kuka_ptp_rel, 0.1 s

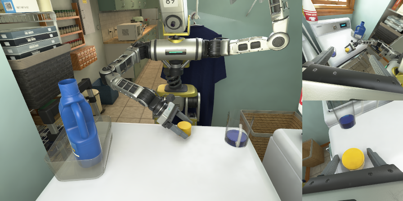R joints 76 25 -87 80 -70 36 -39, 538 60 1008, 18 80 -57, 97 -23 -1, 85. L joints 109 67 -20 102 -60 107 18, 272 285 1463, 62 -63 -47, -71 -70 0, 110. Torso joints 472. Camera 1144 30 1453, -87 -16 -46, -15 99 -5

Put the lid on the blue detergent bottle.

R: GRIP(44.6)
